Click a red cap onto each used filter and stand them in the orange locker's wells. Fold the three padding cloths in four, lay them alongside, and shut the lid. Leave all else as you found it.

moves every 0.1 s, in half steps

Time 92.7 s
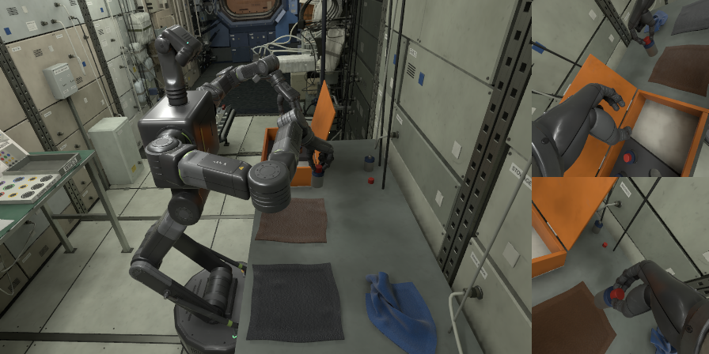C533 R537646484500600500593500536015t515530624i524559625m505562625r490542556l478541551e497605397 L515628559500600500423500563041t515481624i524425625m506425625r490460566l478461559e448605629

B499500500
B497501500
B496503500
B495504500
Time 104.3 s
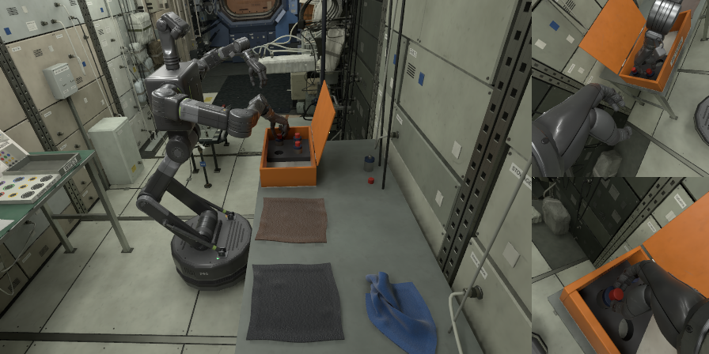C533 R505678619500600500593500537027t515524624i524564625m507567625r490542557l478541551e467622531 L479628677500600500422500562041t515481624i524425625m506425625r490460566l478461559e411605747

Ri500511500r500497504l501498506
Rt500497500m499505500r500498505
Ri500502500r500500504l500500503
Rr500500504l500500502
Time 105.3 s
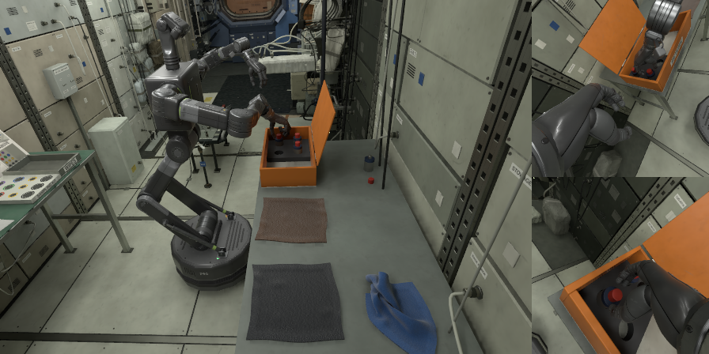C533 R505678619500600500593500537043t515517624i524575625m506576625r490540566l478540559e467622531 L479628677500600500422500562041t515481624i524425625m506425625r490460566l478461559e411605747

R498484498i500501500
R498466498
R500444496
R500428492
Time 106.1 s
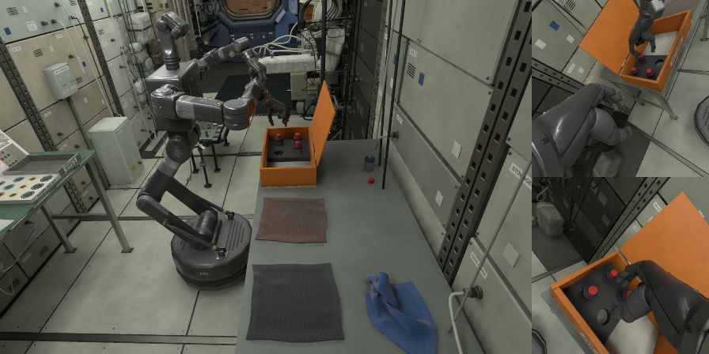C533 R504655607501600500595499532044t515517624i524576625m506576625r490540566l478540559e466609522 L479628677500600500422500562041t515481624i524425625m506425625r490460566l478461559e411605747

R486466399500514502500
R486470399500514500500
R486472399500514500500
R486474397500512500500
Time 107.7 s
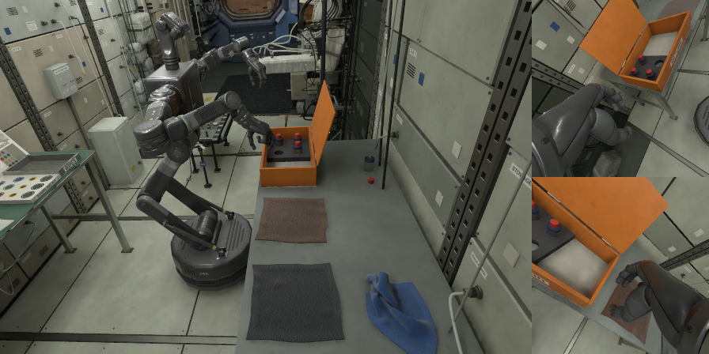C533 R486645525500600500600500500044t515517624i524576625m506576625r490540566l478540559e404604473 L479627677500600500422500562041t515481624i524425625m506425625r490460566l478461559e411605747

R475506405500510500500
R477506413500510500500
R482508433500508500500
R487508451500506500500
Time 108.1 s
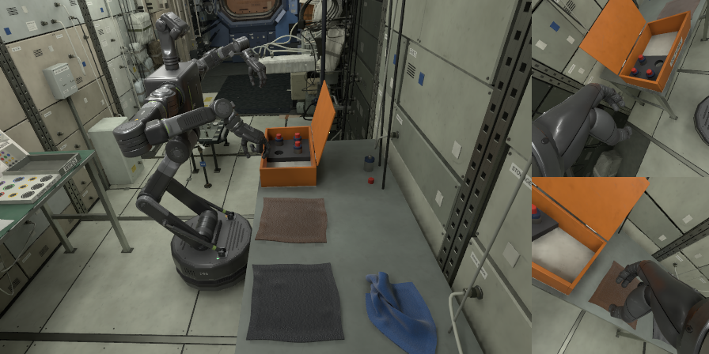C533 R481645510501600501600500494044t515517624i524576625m506576625r490540566l478540559e389603472 L479627677500600500422500562041t515481624i524425625m506425625r490460566l478461559e411605747

R494508472
hold
hold
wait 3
R502510502
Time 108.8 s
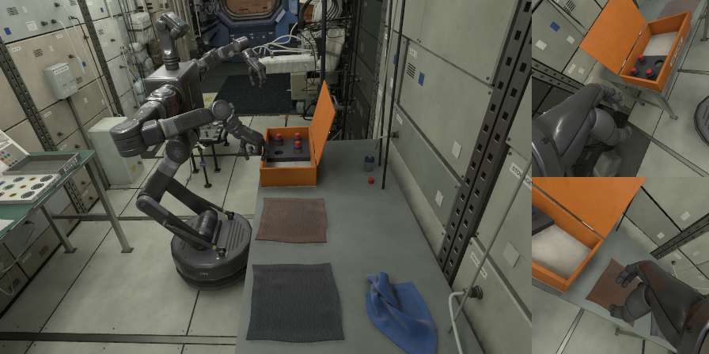C533 R480645507500600501600500493044t515517624i524576625m506576625r490540566l478540559e386603472 L479627677500600500422500562041t515481624i524425625m506425625r490460566l478461559e411605747

R504512504
R504512502
hold
R502508500
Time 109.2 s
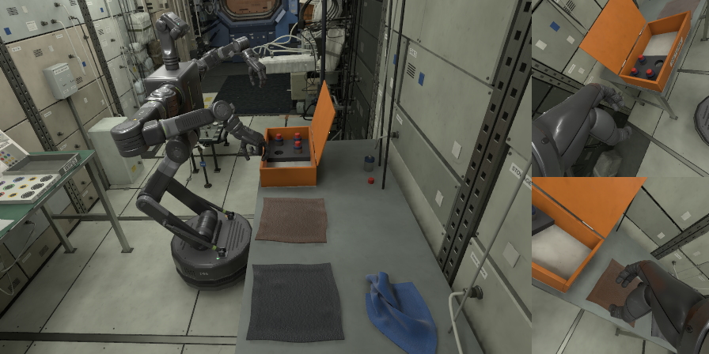C533 R481646508500600501600500493044t515517624i524576625m506576625r490540566l478540559e387603472 L479627677500600500422500562041t515481624i524425625m506425625r490460566l478461559e411605747

hold
hold
B500498502
B500492508
B500484515
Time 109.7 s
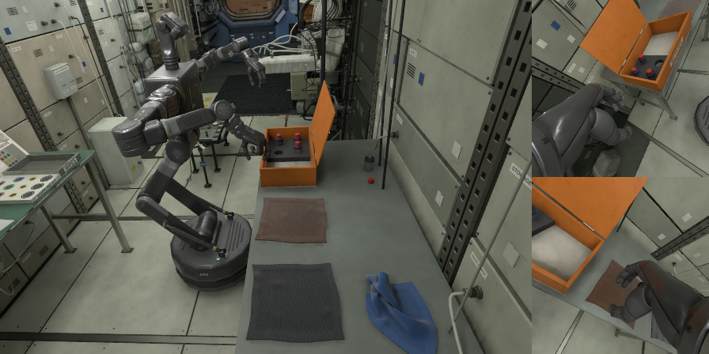C533 R482646508500600500600500495044t515517624i524576625m506576625r490540566l478540559e388603471 L478628677500600500421500561041t515481624i524425625m506425625r490460566l478461559e409605745

B500477522
B501470528
B501463534
B501457540
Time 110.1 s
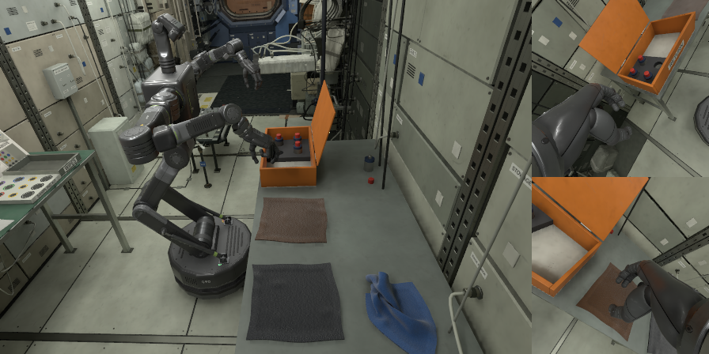C533 R491647502500600500600500504044t515517624i524576625m506576625r490540566l478540559e399603459 L471628670500600500416500554041t515481624i524425625m506425625r490460566l478461559e398605734

B502452546
B503447551
B503443554
B503440557
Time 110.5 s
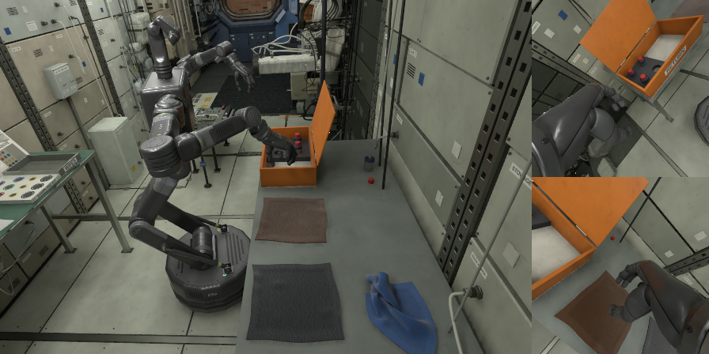C533 R507646496500600500598500519044t515517624i524576625m506576625r490540566l478540559e422603440 L462628659500600500408500540041t515481624i524425625m506425625r490460566l478461559e380605712

B503436561
B504436562
B503434563
B503434563
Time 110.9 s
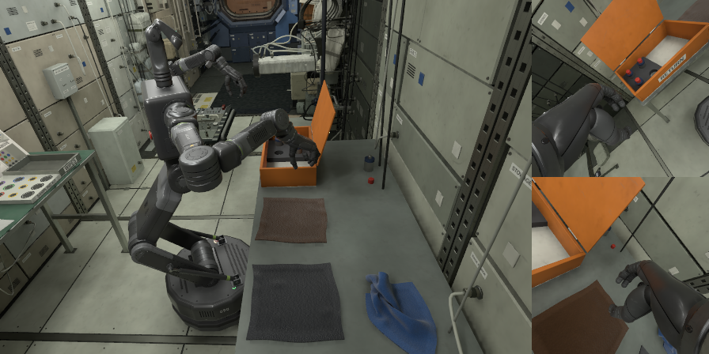C533 R527647491500600501593500538044t515517624i524576625m506576625r490540566l478540559e454603420 L451627642500600501402500522041t515481624i524425625m506425625r490460566l478461559e362605680

B503435561
B504437560
B503439558
B502442555
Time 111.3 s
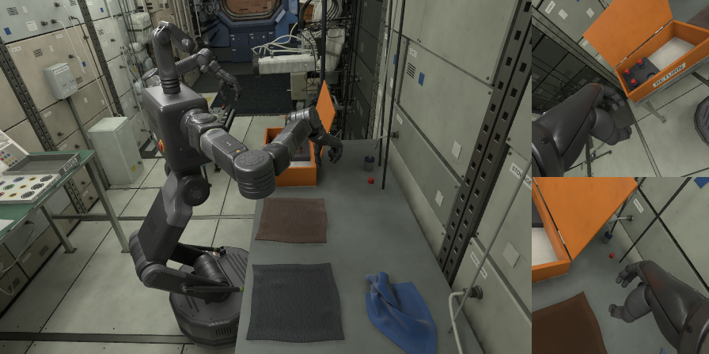C533 R548646492500600500584500553044t515517624i524576625m506576625r490540566l478540559e488603408 L447628628500600500400500504041t515481624i524425625m506425625r490460566l478461559e351605647

R498508492500500500500 B502446551
B502450546
B501456541
B501464535
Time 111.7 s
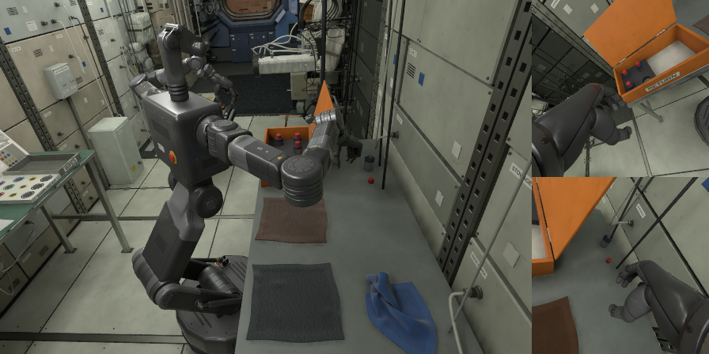C533 R562647491500600501577500564044t515517624i524576625m506576625r490540566l478540559e516603402 L443627612500600501400500491041t515481624i524425625m506425625r490460566l478461559e346605618

R499500510 B501470529
B501477522
B501484516
B500491509
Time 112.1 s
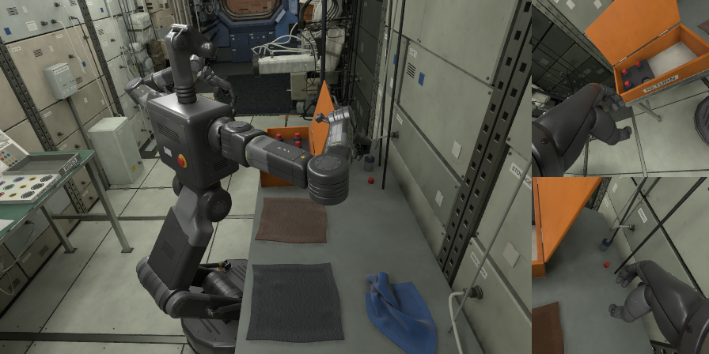C533 R569647494500600500572500569044t515517624i524576625m506576625r490540566l478540559e530603401 L443628607499600500401500485041t515481624i524425625m506425625r490460566l478461559e345605605

hold
hold
hold
hold
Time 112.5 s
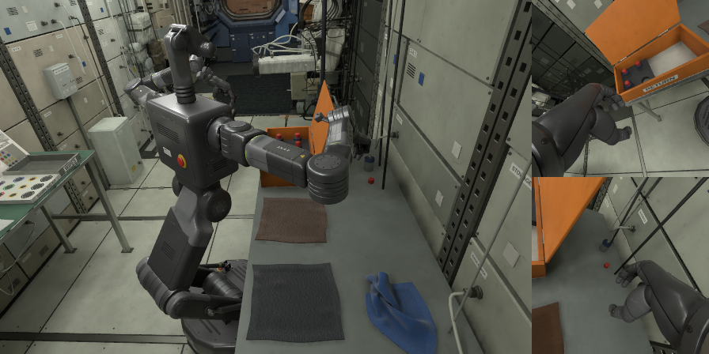C533 R568646494500600500572500569044t515517624i524576625m506576625r490540566l478540559e531603401 L442628608500600500401500484041t515481624i524425625m506425625r490460566l478461559e345605604

hold
hold
hold
hold
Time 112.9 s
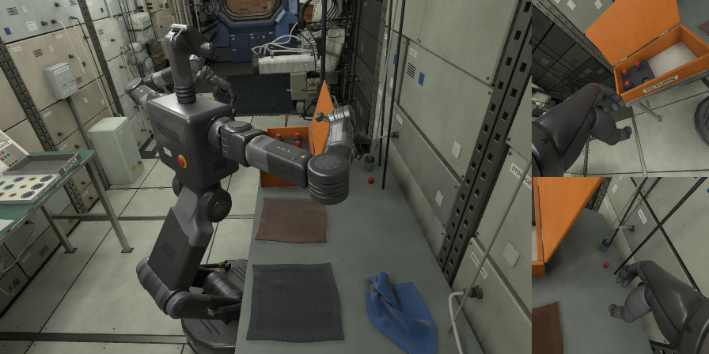C533 R569646494500600500572500569044t515517624i524576625m506576625r490540566l478540559e531603401 L443627607500600500401500485041t515481624i524425625m506425625r490460566l478461559e346605604

R500502503 L500504503
hold
R501504501 L501504501
hold
hold
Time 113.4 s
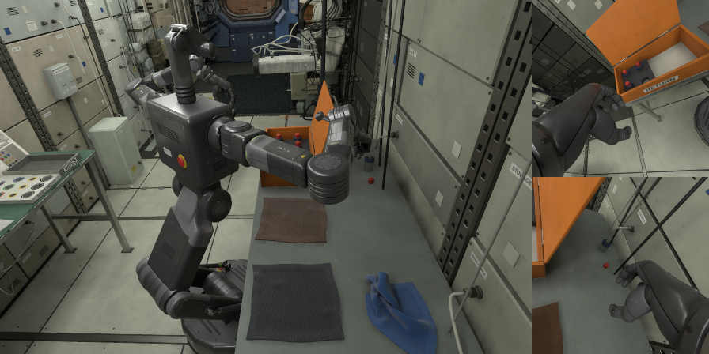C533 R569645494500600500572500569044t515517624i524576625m506576625r490540566l478540559e531603401 L443627607500600500401500485041t515481624i524425625m506425625r490460566l478461559e346605604

R509520503
R517534505
R527554510
R536566512500498500500
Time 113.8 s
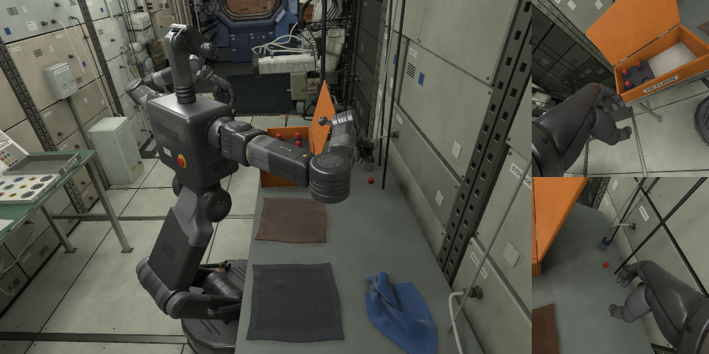C533 R572652495500600500572500569044t515517624i524576625m506576625r490540566l478540559e532604402 L443627607500600500401500485041t515481624i524425625m506425625r490460566l478461559e346605604

R543578514
R547584515
R548590516500498500500
R548590516
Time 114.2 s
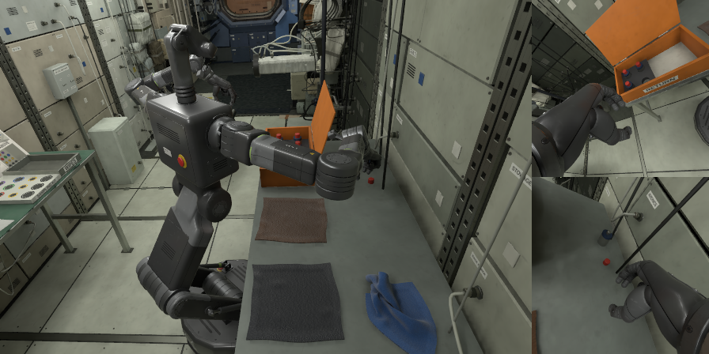C533 R582667498499600500571501570044t515517624i524576625m506576625r490540566l478540559e537606407 L443627607500600500401500485041t515481624i524425625m506425625r490460566l478461559e346605604

R548590516
R547584523500498497500
R540570545
R532552570
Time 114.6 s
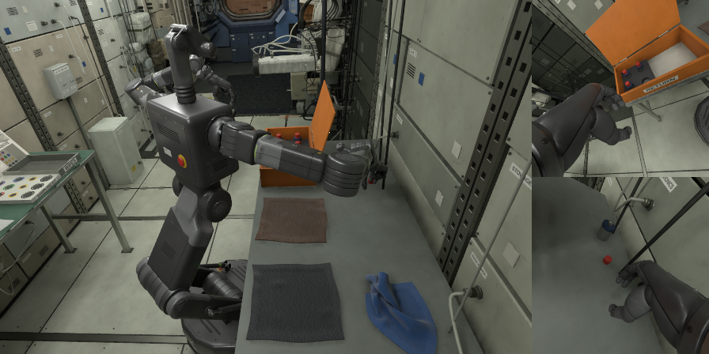C533 R590681505500600500570500571044t515517624i524576625m506576625r490540566l478540559e543611416 L443627607500600500401500484041t515481624i524425625m506425625r490460566l478461559e346605604

R522534586e538522576
R517522592
R514516589
R511514580
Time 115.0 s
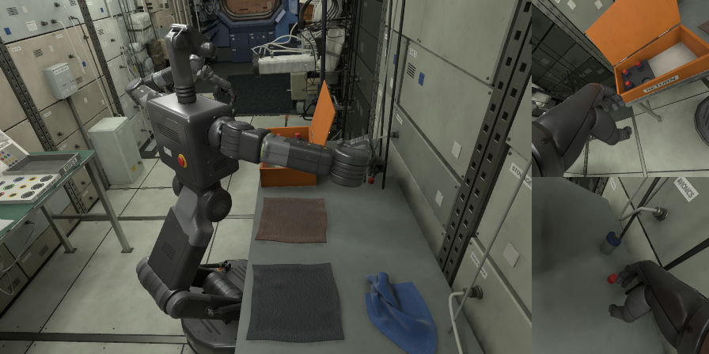C533 R594685522500600500570500571044t515517624i524576625m506576625r490540566l478540559e550615431 L443627608500600500401500485041t515481624i524425625m506425625r490460566l478461559e346605604

R508512564
R505510544
R502508524
hold
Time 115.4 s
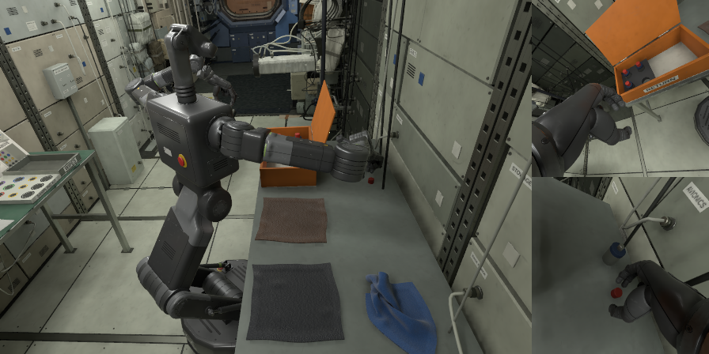C533 R595685530500600500570500571044t515517624i524576625m506576625r490540566l478540559e552618441 L443627608500600500401500485041t515481624i524425625m506425625r490460566l478461559e346605604

R500506500
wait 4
R500506497
hold
hold
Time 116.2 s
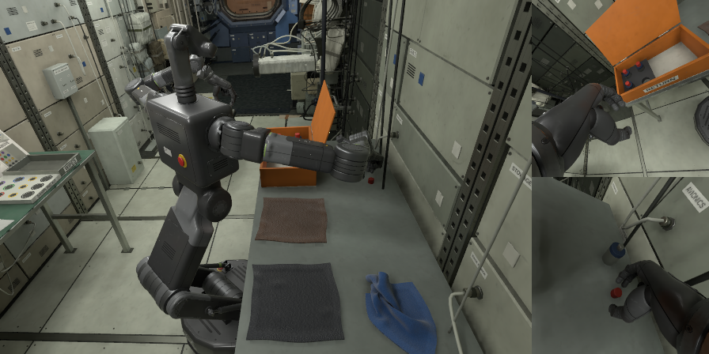C533 R595685530500600500570500571044t515517624i524576625m506576625r490540566l478540559e552618440 L443627608500600500401500485041t515481624i524425625m506425625r490460566l478461559e346605604

hold
R501508499
R504508499
R506508500
R510508501
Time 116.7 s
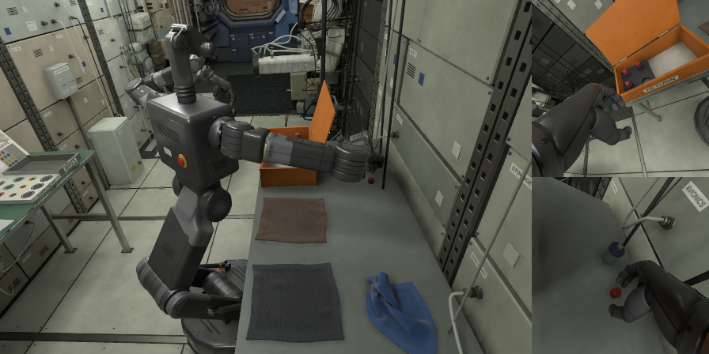C533 R595686530500600500570500571044t515517624i524576625m506576625r490540566l478540559e552618441 L443627608500600500401500485041t515481624i524425625m506425625r490460566l478461559e346605604

R513508501
R513508501
R511508500
R511508500
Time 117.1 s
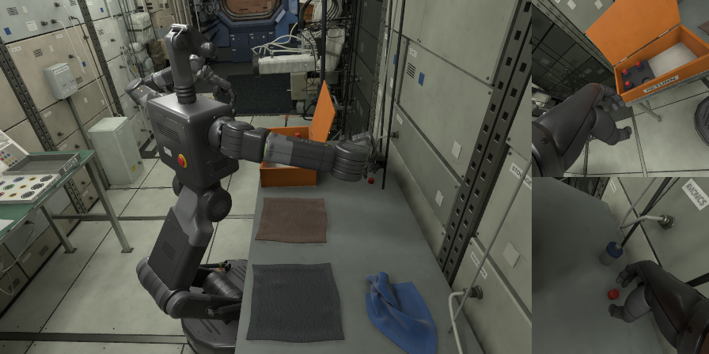C533 R598686530500600500570500571044t515517624i524576625m506576625r490540566l478540559e552618442 L443627608500600500401500485041t515481624i524425625m506425625r490460566l478461559e346605604

R511508500 L499506499
R510508501
R510508498
R508508497
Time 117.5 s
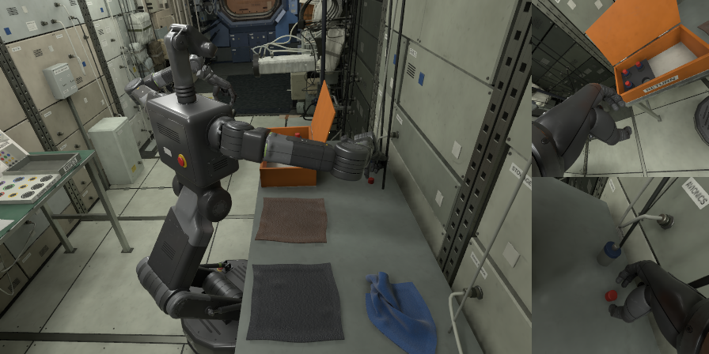C533 R600686530500600500570500571044t515517624i524576625m506576625r490540566l478540559e553618443 L443627608500600500401500484041t515481624i524425625m506425625r490460566l478461559e346605604

R506508497
R499502499 L501502499
hold
hold
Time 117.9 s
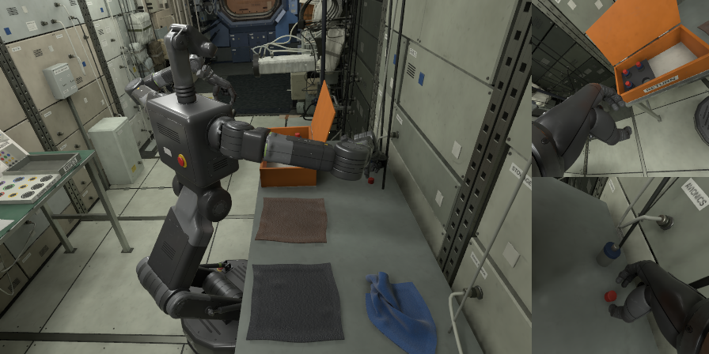C533 R600686530501600500570500571044t515517624i524576625m506576625r490540566l478540559e553618443 L443626608500600500401500485041t515481624i524425625m506425625r490460566l478461559e346605604

hold
L499506499
hold
R501508499500500500500
R501510499
R501512499499500499500
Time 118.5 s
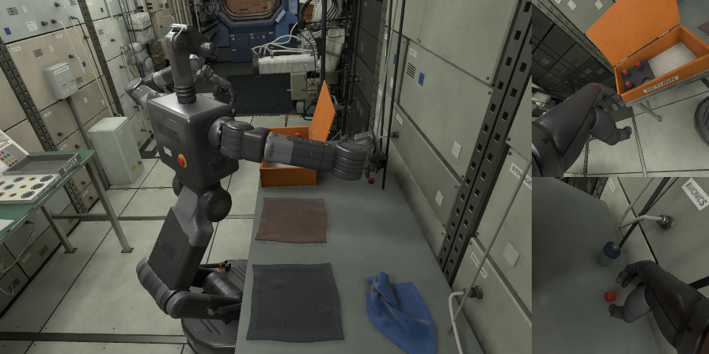C533 R600686530501600499570500571044t515517624i524576625m506576625r490540566l478540559e553618443 L443626608500600500401500485041t515481624i524425625m506425625r490460566l478461559e346605604

R499516499497500497500
R499520499497500497500
R499522501497500497500
R499520501
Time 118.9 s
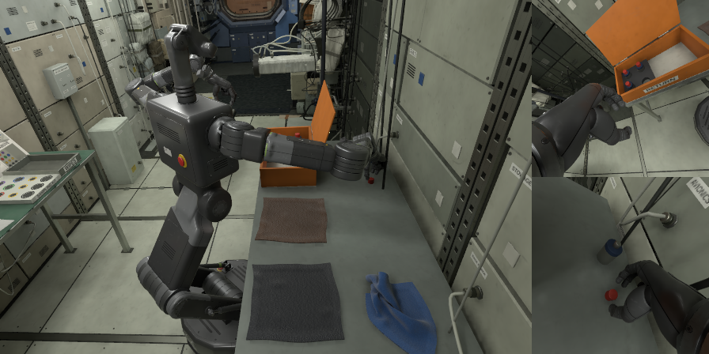C533 R600688530503600497570500571044t515517624i524576625m506576625r490540566l478540559e553619444 L443626608500600500401500485041t515481624i524425625m506425625r490460566l478461559e346605604

R499518501
R500518500
R501518499
R501518499
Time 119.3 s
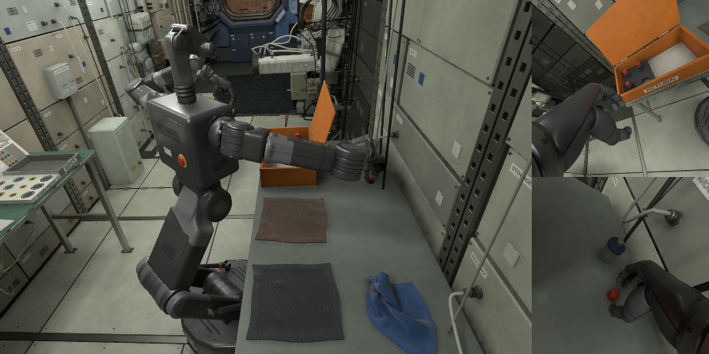C533 R600691530503600497570500571044t515517624i524576625m506576625r490540566l478540559e553620445 L443626608500600500401500485041t515481624i524425625m506425625r490460566l478461559e346605604

R501518499
R500520500
R501520499
R500518500
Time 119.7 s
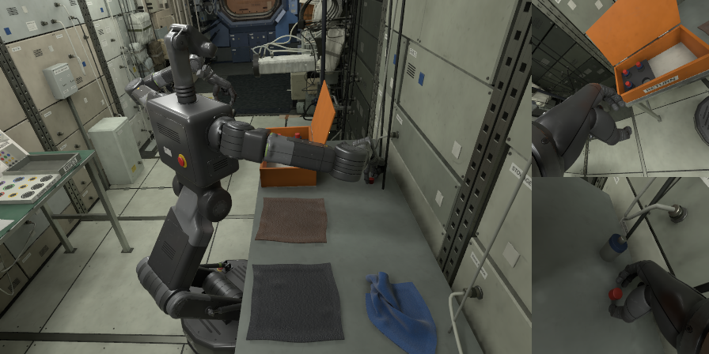C533 R600693530503600497570500571044t515517624i524576625m506576625r490540566l478540559e553621446 L443626608500600500401500485041t515481624i524425625m506425625r490460566l478461559e346605604

R500514500
hold
hold
hold
Rt500505500i500496500m500495500
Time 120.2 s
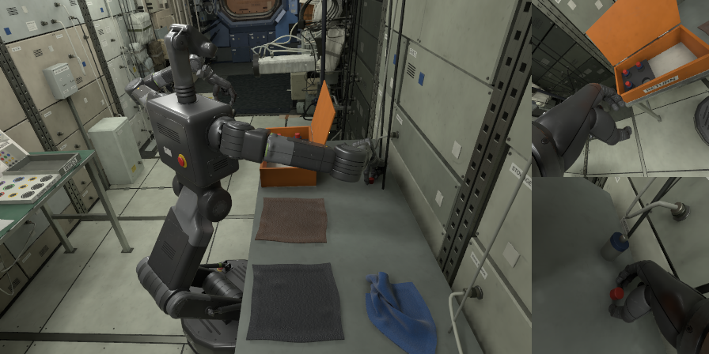C533 R600694530503600497570500571044t515517624i524576625m506576625r490540566l478540559e552621446 L443626608500600500401500485041t515481624i524425625m506425625r490460566l478461559e346605604

hold
Ri500496500
Rt500504500i500496500m500495500
Ri500496500
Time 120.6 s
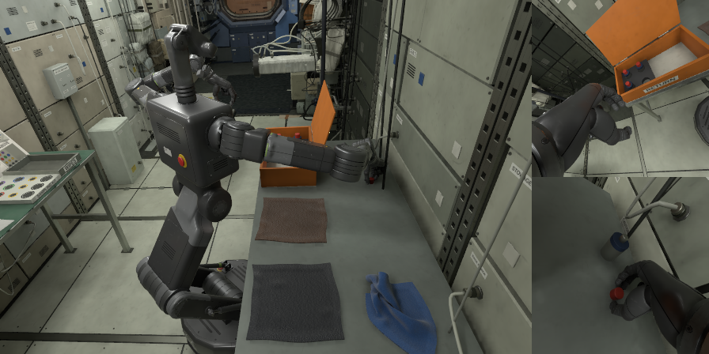C533 R600694530503600497570500571032t515523624i524571625m506569625r490540566l478540559e552621446 L443626608500600500401500485041t515481624i524425625m506425625r490460566l478461559e346605604

Rt500503500i500496500m500495500
Rt500503500i500496500m500495500
Rt500503500i500496500m500495500
Rt500504500i500496500m500495500
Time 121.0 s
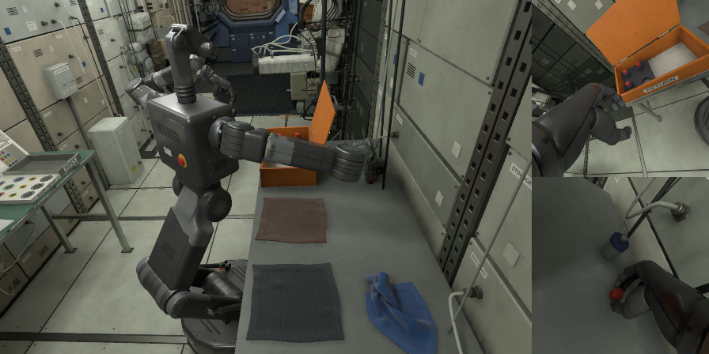C533 R600694530503600497570500571023t515526624i524566625m506563625r490540566l478540559e552621446 L443626608500600500401500485041t515481624i524425625m506425625r490460566l478461559e346605604

Rt500504500i500496500m500495500
Rt500499500i500496500m500498500
Ri500496500m500501500
Ri500496500
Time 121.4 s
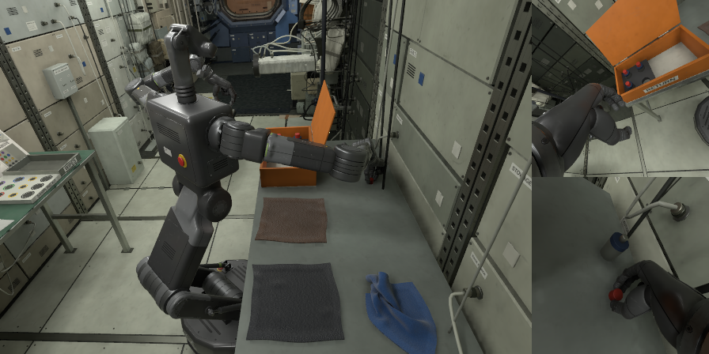C533 R600694530503600497570500571022t515525624i524561625m506562626r490540566l478540559e552621446 L443626608500600500401500485041t515481624i524425625m506425625r490460566l478461559e346605604

Rt500501500i499500500m500499500
Rt501510498i499498499m500495498r500500499
Rt501515496i499496498m500492497r500500497l501500497
Rt501512497m500494497
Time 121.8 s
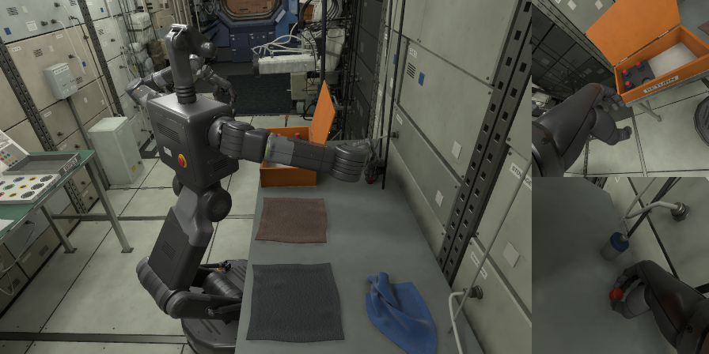C533 R600694530503600497570500571018t515528624i524562625m506561625r490540564l479540558e552621446 L443626608500600500401500485041t515481624i524425625m506425625r490460566l478461559e346605604

Rt501514496i499493498m500493497r500500497
Rt501515496i499492498m499492497r500500497l500500498
Rl500500498
Rt501516496r500500497l500501498
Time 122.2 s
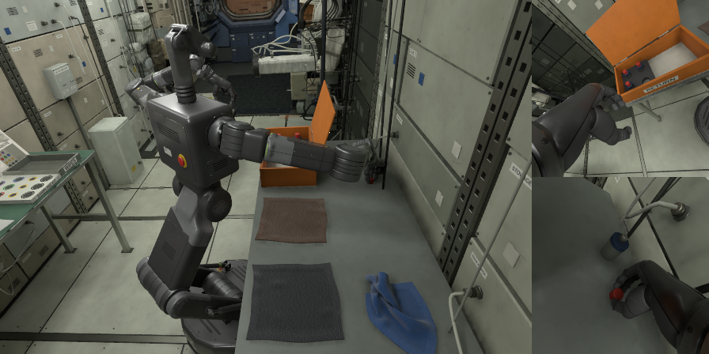C533 R600694530503600497570500571017t515528624i524561625m506560625r490540561l479540555e552621446 L443626608500600500401500485041t515481624i524425625m506425625r490460566l478461559e346605604

Rr500501497l501501498
Ri498492497l500501498
Rt501517495m500492496r500501498l500501498
Ri498491497r500501498l500501498
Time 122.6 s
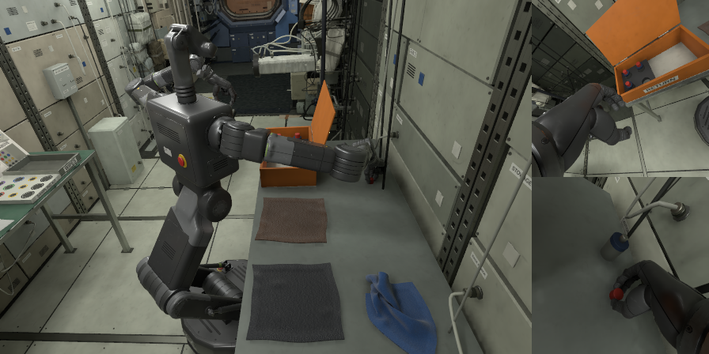C533 R600694530503600497570500571017t515528624i524561625m505560625r490541558l479541552e552621446 L443626608500600500401500485041t515481624i524425625m506425625r490460566l478461559e346605604

Rt501518495
Rm500492497r500501499
R500502500t501519494r499501499l500500499
R499496501499500499500i498490497
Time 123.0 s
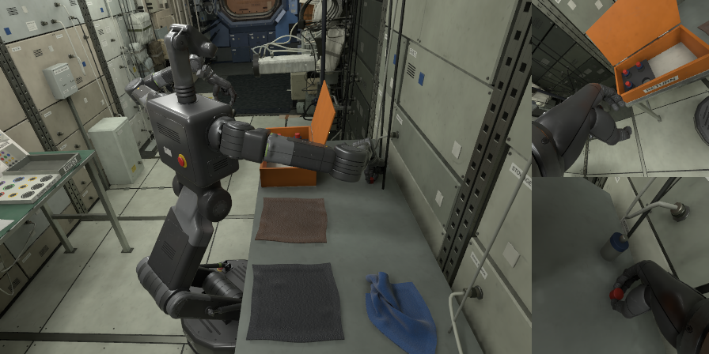C533 R600694530503600497570500571017t515529624i524561625m506560625r490542556l478542551e552621446 L443626608500600500401500485041t515481624i524425625m506425625r490460566l478461559e346605604

R499488504t501519494m500491496r499501499
R499478510i498489496m500490496
R499470513t501520494
R500466517
